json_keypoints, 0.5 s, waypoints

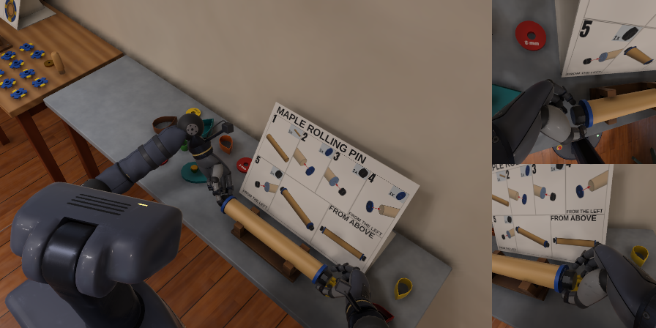R 474 -129 860, -1 70 -71, 100 1 -1, 29, tips 15 16 124, 15 77 126, 7 43 74, -10 41 66, -21 40 59. L 469 223 858, -53 -71 -46, -64 -1 77, 28, tips 15 -17 124, 15 -77 125, 6 -43 74, -10 -40 66, -22 -40 59. Base. Camera 19 -274 1795, 48 44 -76, 68 -73 0
{"right": {"points": [475.1, -213.6, 945.5, 449.2, -129.2, 860.6, 498.1, -128.8, 860.2], "thumb": [14.7, 16.3, 124.4], "index": [15.1, 76.9, 125.6], "middle": [6.6, 43.3, 73.6], "ring": [-9.5, 40.6, 65.6], "little": [-21.0, 39.6, 59.0]}, "left": {"points": [532.9, 308.5, 913.3, 453.3, 223.0, 876.6, 484.5, 223.6, 839.6], "thumb": [15.3, -16.5, 124.2], "index": [15.4, -76.6, 125.5], "middle": [6.4, -43.4, 73.7], "ring": [-9.6, -39.9, 65.9], "little": [-21.7, -39.5, 59.4]}, "base": [0.0, 0.0, 0.000]}

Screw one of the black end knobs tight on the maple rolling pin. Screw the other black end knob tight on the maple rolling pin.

{"right": {"points": [450.8, -213.2, 941.7, 447.8, -128.6, 853.2, 495.3, -127.8, 866.0], "thumb": [14.9, 16.0, 124.4], "index": [15.2, 76.8, 125.6], "middle": [6.6, 43.7, 72.9], "ring": [-9.5, 40.6, 65.7], "little": [-20.8, 39.6, 59.0]}, "left": {"points": [544.9, 308.5, 896.3, 459.0, 223.1, 878.0, 481.5, 223.6, 834.8], "thumb": [15.4, -16.4, 124.2], "index": [15.4, -76.4, 125.5], "middle": [6.4, -44.0, 73.3], "ring": [-9.7, -39.9, 65.9], "little": [-21.6, -39.6, 58.9]}}
